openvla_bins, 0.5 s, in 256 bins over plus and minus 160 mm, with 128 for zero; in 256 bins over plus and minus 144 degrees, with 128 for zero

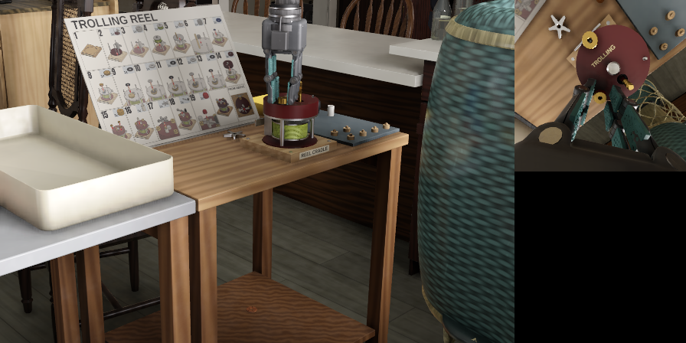R 52 -159 1512, -1 94 33, 97 10 -24, 27. Camera 473, 1 -95 -33

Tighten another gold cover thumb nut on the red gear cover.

129 128 127 129 75 110 61
